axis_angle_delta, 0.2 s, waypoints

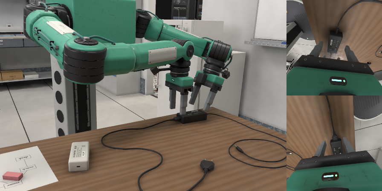R 482 40 58, 0 1 -100, -93 37 0, 58. L 514 132 59, -13 -33 -94, 93 -36 0, 76. Base. Camera 1011 -714 360, -65 71 -27, 73 68 2

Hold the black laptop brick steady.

right position: -0.2 0.0 -0.8
left position: 0.0 0.0 -0.7
base: 0.0 0.0 0.0
